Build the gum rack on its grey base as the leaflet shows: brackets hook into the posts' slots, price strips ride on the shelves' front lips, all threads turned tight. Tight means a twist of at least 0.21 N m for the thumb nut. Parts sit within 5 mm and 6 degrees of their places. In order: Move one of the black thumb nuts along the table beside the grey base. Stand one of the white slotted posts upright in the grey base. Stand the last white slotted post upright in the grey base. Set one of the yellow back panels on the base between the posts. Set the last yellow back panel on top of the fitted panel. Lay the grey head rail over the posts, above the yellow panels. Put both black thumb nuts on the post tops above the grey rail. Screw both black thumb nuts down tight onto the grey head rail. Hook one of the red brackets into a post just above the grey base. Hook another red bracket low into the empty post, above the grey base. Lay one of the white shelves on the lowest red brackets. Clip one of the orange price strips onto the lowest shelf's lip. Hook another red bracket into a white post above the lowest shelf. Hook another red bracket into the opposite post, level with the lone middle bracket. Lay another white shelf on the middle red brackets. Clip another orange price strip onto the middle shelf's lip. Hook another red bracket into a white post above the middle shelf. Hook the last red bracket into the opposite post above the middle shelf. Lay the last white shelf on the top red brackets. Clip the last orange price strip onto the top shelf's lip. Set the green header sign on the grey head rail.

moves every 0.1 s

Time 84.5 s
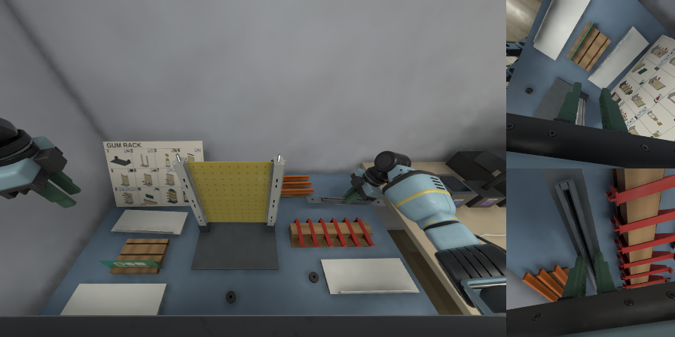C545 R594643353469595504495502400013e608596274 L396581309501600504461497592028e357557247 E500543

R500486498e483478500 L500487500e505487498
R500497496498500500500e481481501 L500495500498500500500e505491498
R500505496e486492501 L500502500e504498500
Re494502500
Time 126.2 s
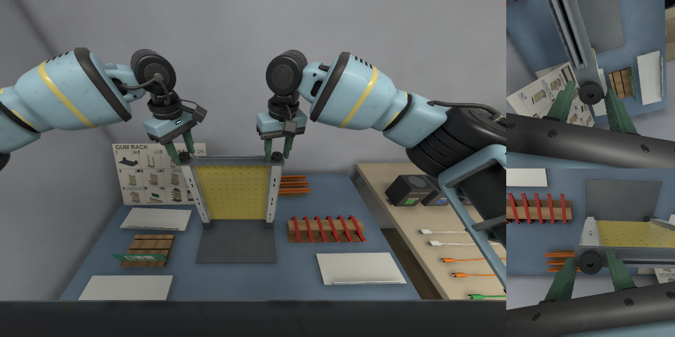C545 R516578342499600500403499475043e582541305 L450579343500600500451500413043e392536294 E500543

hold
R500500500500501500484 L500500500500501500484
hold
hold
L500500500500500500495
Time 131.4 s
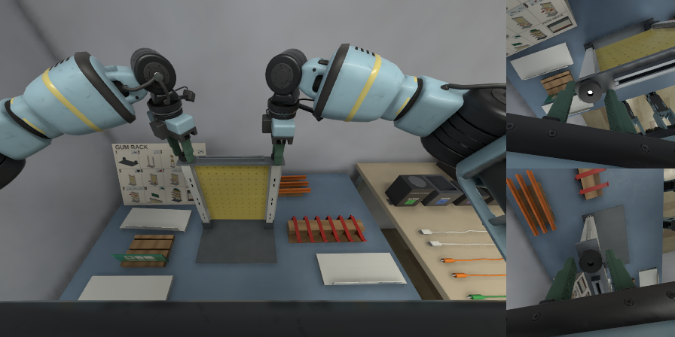C545 R516578342500600500505500400043e583534304 L450579342500600500588500453043e392541295 E500543

R500500499500450500500 L500500500500448500500
R500499500500449500500e500501500 L500499500500447500500
R500500500500449500500 L500500500500447500500
R500499500500449500500 L500499500500447500500
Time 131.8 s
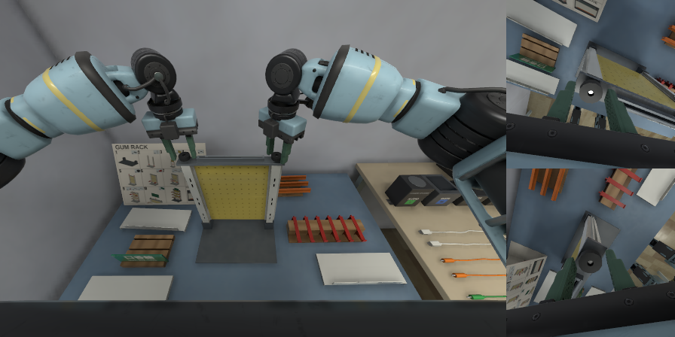C545 R516578342500600500572500431043e583535304 L450579342500600500596500529043e393541295 E500543

R500500500500448500500 L500500500500446500500
R500499500500448500500e500501500 L500500500500446500500e499495498
R500500500500448500500 L500500500501447500500
R500500500500448500500 L500499500501447500500
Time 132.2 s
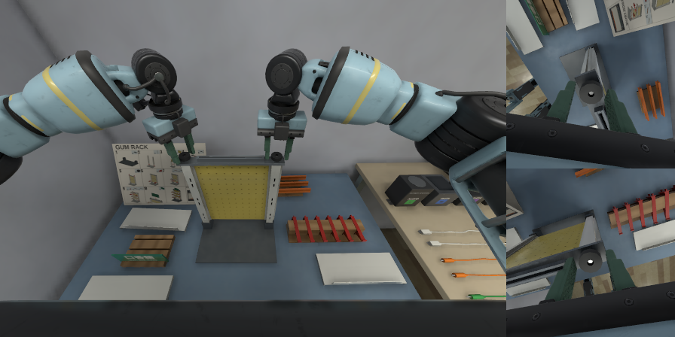C545 R516578342500600500600500502043e582537305 L450579342500600500546500589043e392539294 E500543

R500501500500448500500 L500500500500446499500
R500500500500449500500e500500500 L500500500500447499500
R500500500500449500500 L500500500500447500500
R500499500500448500500 L500500500500446500500
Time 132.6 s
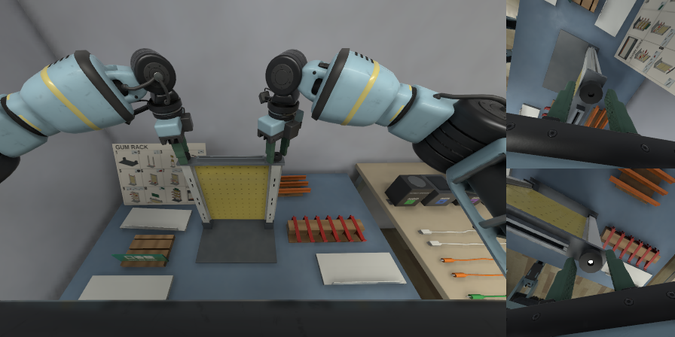C545 R516578342499600500570500571043e582538305 L450579342500600500468501595043e392539294 E500543

R500500500500449500500 L500500500500446500500
R500500500500449500500e500500500 L500500500500447500500e499495499
R500500500500448499500 L500500500500447500500
R500499500501448500500 L500499500500447500500
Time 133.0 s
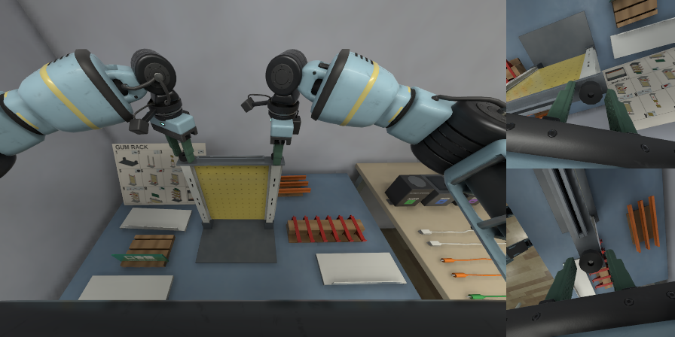C545 R516578342500600500500500600043e582539305 L450579342500600500410501543043e392538294 E500543

R500500500500449500500 L500500500500447500500
R500500500500449500500e500500500 L500500500500446500500
R500500500500448500500 L500500500500447500500
R500499500500448500500 L500499500500447500500
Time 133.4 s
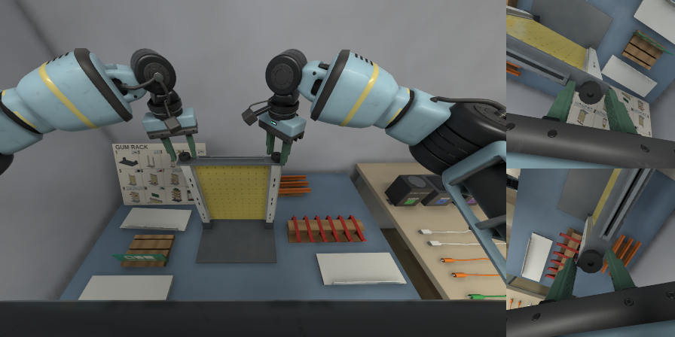C545 R516578342500600500430499571043e582540305 L450579342500600500406500465043e392537294 E500543

R500500500500449500500 L500500500500447500500e500494499
R500500500500449500500 L500500500500450500500
R500500500500448500500e500500500 L500500500500469500500
R500500500500452500500 L500500500500489500500
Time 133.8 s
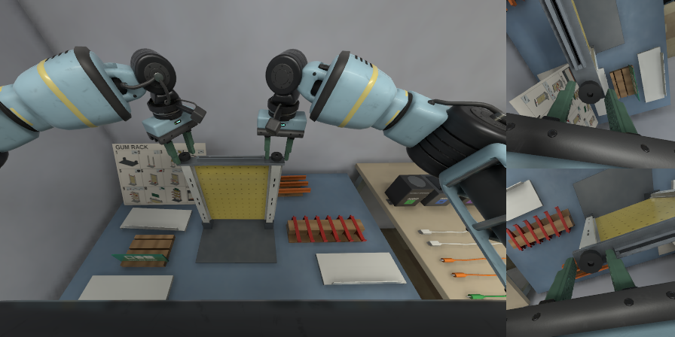C545 R516578342499600500400499502043e582541305 L450579342500600500448500414043e392535293 E500543

R500500500500470500500
R500501500500489500500
hold
hold
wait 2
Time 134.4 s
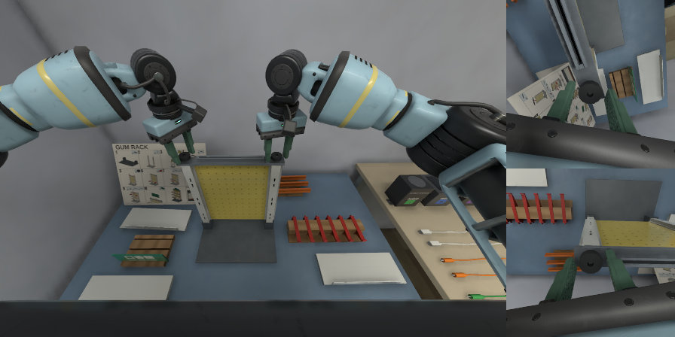C545 R516578342499600500403500475043e582541305 L450579343500600500449500414043e392535293 E500543

hold
L500501500
hold
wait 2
R500501501500500500484 L500501501500500500484
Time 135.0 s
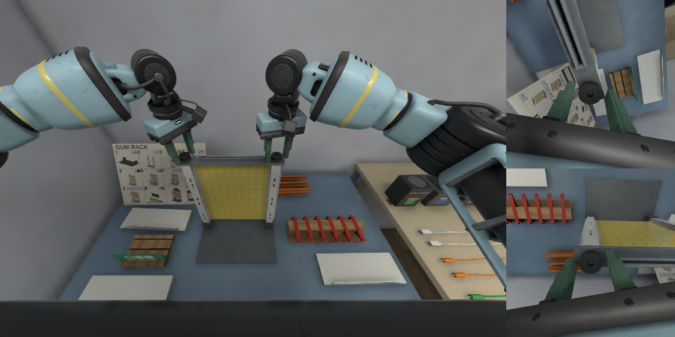C545 R516578342499600500403500475042e582541305 L450579343500600500449500414043e392535293 E500543

hold
hold
R500501500500503500500 L500500500500503500500
R500501500500521500500 L500500500500522500495
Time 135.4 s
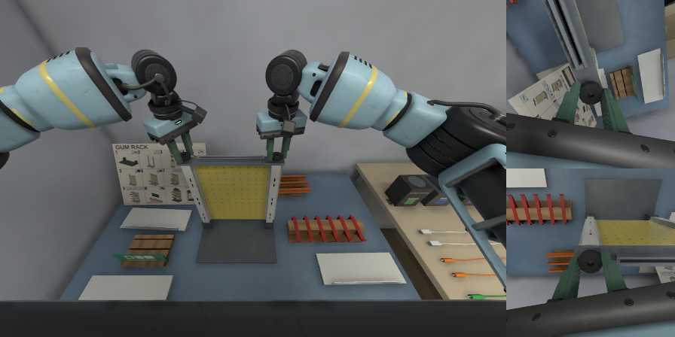C545 R516578343499600500402499481030e582541305 L450579343500600500444500417030e392535294 E500543

R500501500500541500495e501497500 L500500500500543500500
R500501500500550500500 L500500501500552500500
R501501500500552500500 L500500501500553500500
R500500500500552500500 L500500500500553500500
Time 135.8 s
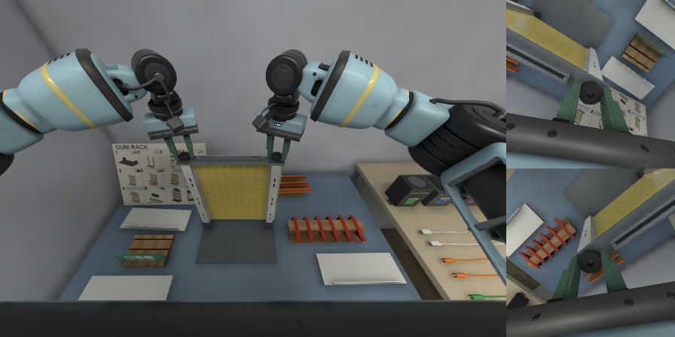C545 R516578342500600500415499552030e582540305 L450579343500600499402500479029e392537294 E500543

R500500500500552500500e500497499 L500500500500554500500
R500500500500552500500 L500500500500554500500
R500500500500551500500 L500500500500553500500
R500500500500551500500 L500500500500553500500
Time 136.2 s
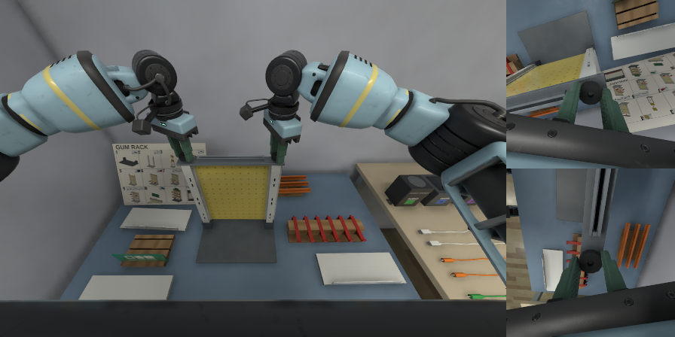C545 R516579343500600500475500597030e582540305 L450580343500600499417501555029e392539294 E500543

R500500500500552500500e501496500 L500500500500554500500e499500500
R500500501500552500500 L500500500500554500500
R500500501500552500500 L500500500500554500500
R500500500500552500500 L500500501500554500500
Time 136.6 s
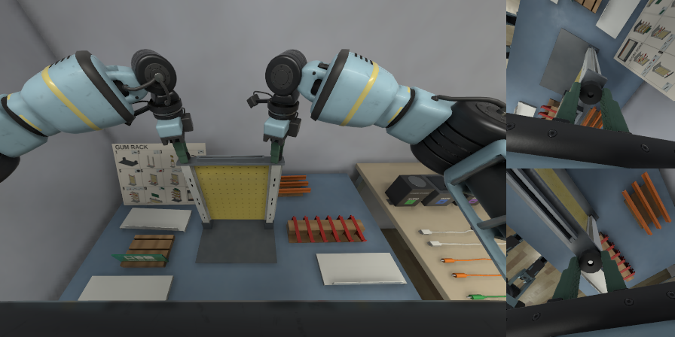C545 R516578342500600500550500586030e582539305 L450579342500600499482501598029e392539294 E500543

R500500500500552500500e501496499 L500500501500553500500
R500500500500552500500 L500500500500553500500
R500500500500551500500 L500500500500553500500
R500500500500551500500 L500500500500554500500
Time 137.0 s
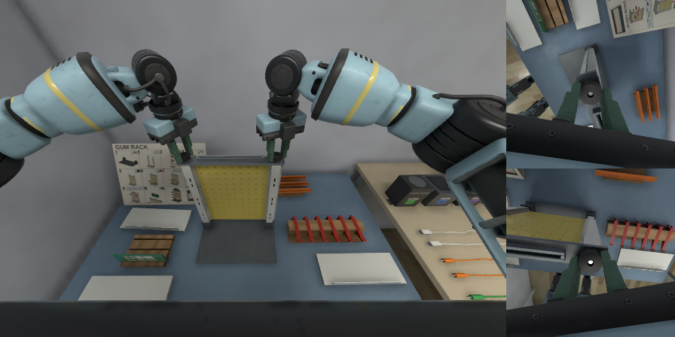C545 R516578342500600500596500526030e582538305 L450579343500600499558500581029e393540295 E500543

R500500500500552500500e501496499 L500500500500554500500e500499499
R500500500500552500500 L500500500500553500500
R500500500500552500500 L500499500500553500500
R500500500500552500500e501496499 L500499500500554500500
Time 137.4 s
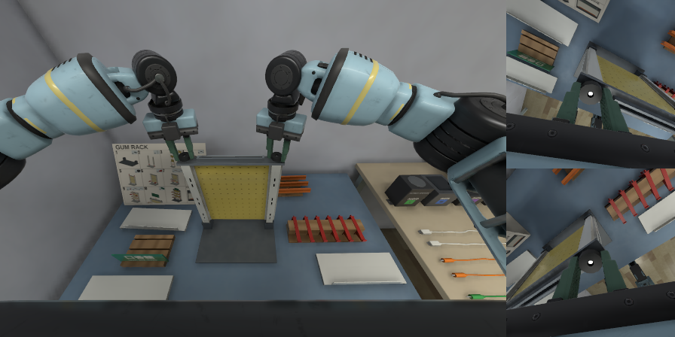C545 R516579343500600500587500451030e582537305 L450580343500600500599500514029e393541295 E500543

R500500500501551500500 L500499500500554500500
R501500500501552500500 L500499500500554500500
R500500500500552500500 L500499500500550500500
R500500501500552500500e501495499 L500499500500531500500
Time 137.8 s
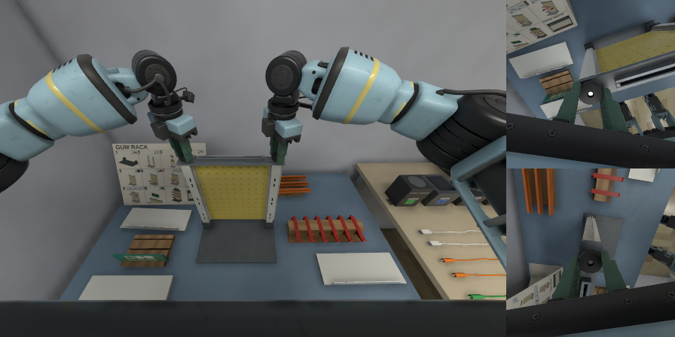C545 R516579343500600500537500407030e583536305 L450580343500600500586500448029e393542295 E500543

R500500500500548500500 L500499500500511500500
R500500500500530500500
hold
hold
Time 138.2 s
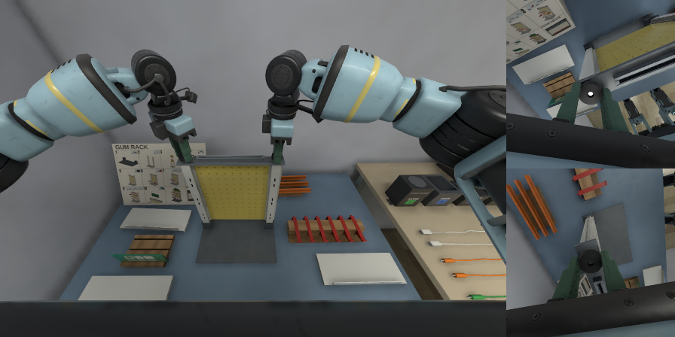C545 R516578342500600500492500400030e583534304 L450580343500600500580500440029e393542295 E500543

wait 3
L500498500
hold
hold
R500500500501500500513 L500498500500500500514
hold
hold
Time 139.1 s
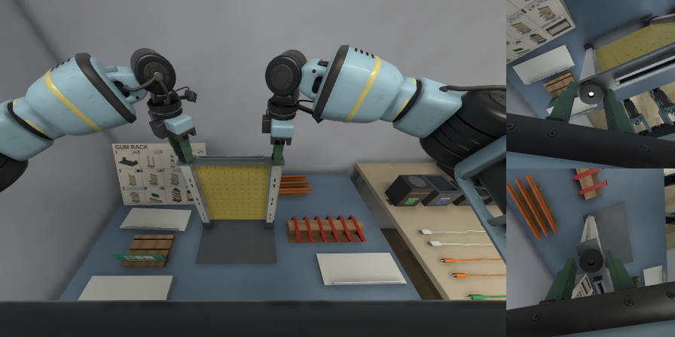C545 R516578343500600501492501400043e583534304 L450579343500600500580500440043e393542295 E500543

hold
R500500500499489500500 L500501500500488500500
R500500500499468500500 L500501500500467500500
R500500500500454500500 L500500500500452500500e500495499
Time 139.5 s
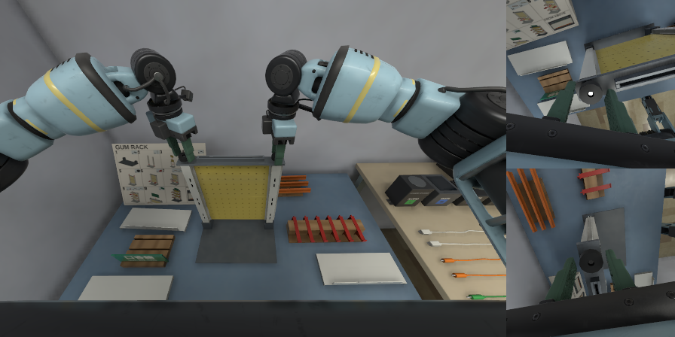C545 R516578342500600500514500401043e582535304 L450579343500600500592500460043e393542295 E500543

R500500500500449500500 L500500500500447500500
R500499500500448500500e501500500 L500499499500446500500
R500501500500449500500 L500501499500447500500
R500500500500449500500 L500500500500447500500
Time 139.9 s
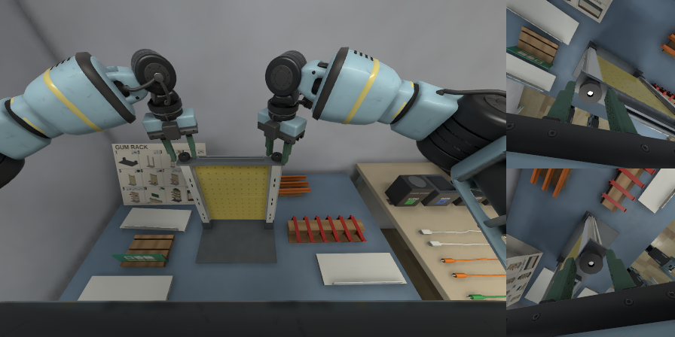C545 R516579342500600500579500438043e583536304 L450579342500600499593500538043e392541294 E500543

R500498500500449500500 L500499501500446500500
R500500500500448500500e500501500 L500500500500446500500e500495499
R500500500500448500500 L500500500500447500500
R500499500500449500500 L500499500500447500500
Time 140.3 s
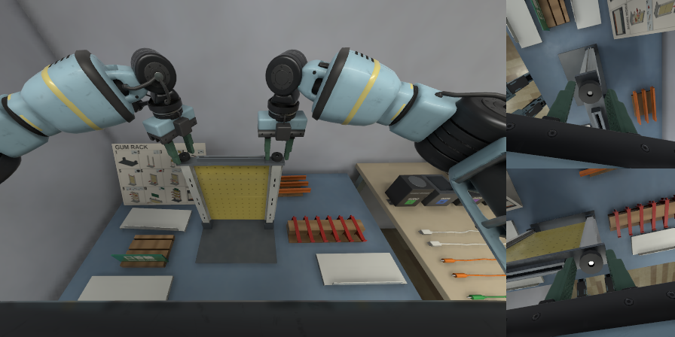C545 R516578342500600500599500511043e583537305 L450579343500600500537500593043e392539294 E500543

R500501500500449500500 L500501500500446500500
R500500500500449500500e499501500 L500500500500446500500
R500500500500448499500 L500500500500446500500
R500499500500448500500 L500500500501447500500
